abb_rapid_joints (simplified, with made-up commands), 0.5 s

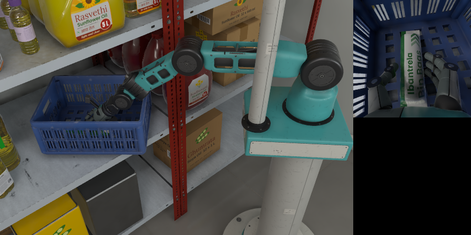R joints -85 85 51 -2 -2 88, 88 789 57, 4 72 -69, 100 -5 1, 55, tips 0 -35 122, 19 31 123, 0 34 123, -19 32 123. Camera -923 314 996, 75 9 -65, 10 -99 -3
MoveAbsJ [-84.5,84.8,50.8,-1.5,-2.1,87.5], v10, fine, tool0;
g_MoveTo 54.8;
Set_thumb [0.0,-35.4,121.7];
Set_index [19.3,30.8,123.1];
Set_middle [0.0,34.1,123.3];
Set_ring [-19.3,31.7,123.1];

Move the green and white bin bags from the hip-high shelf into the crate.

MoveAbsJ [-84.6,69.1,79.0,-2.6,-21.9,86.3], v300, fine, tool0;
g_MoveTo 63.3;
Set_thumb [0.0,-39.5,121.8];
Set_index [19.3,38.3,123.1];
Set_middle [0.0,38.9,123.2];
Set_ring [-19.3,38.7,123.1];
